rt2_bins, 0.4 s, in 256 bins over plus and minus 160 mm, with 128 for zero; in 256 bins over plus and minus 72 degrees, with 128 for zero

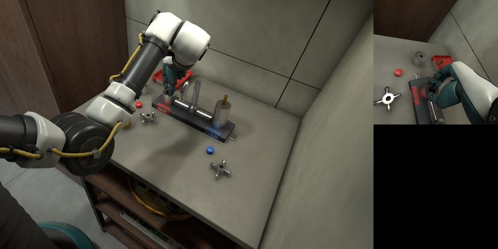R 600 -284 78, 0 -1 -100, 76 65 0, 20, tips 15 30 124, 24 64 125, 6 65 126, -10 41 60, -21 39 56. Base. Camera 73 -540 500, 68 23 -70, 43 -90 11

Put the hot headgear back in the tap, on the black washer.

0 115 133 154 128 128 128 148 128 124 128 128 132 128 128 132 128 128 127 130 128 128 130 128 128 128
